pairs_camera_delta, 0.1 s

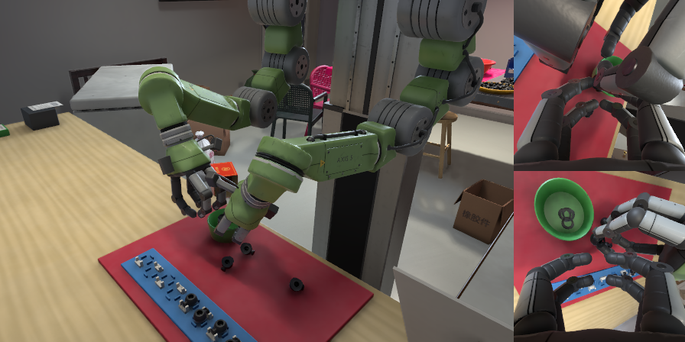R -101 86 716, 32 94 15, 64 -10 -76, 17, tips 18 -17 131, 18 16 131, -18 17 131, -18 -16 131. L -50 107 736, -33 46 82, 37 -74 57, 14, tips 18 15 147, 18 -16 146, -18 -8 143, -18 8 143. Base. Camera 508, 0 -89 -45

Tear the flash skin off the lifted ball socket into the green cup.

R: position x=+6 y=+9 z=+3 rotation rx=-0.3 ry=+0.1 rz=-0.2 grip=-1 thumb thumb_x=+0 thumb_y=+0 thumb_z=+0 index index_x=+0 index_y=+0 index_z=+0 middle middle_x=+0 middle_y=+0 middle_z=+0 ring ring_x=+0 ring_y=-1 ring_z=+0 | L: position x=+1 y=+0 z=+0 rotation rx=+0.4 ry=-0.3 rz=-0.7 grip=-14 thumb thumb_x=+0 thumb_y=-6 thumb_z=-2 index index_x=+0 index_y=+8 index_z=-3 middle middle_x=+0 middle_y=+0 middle_z=+0 ring ring_x=+0 ring_y=+0 ring_z=+0 | base forward=+0 left=+0 turn_left=+0.0
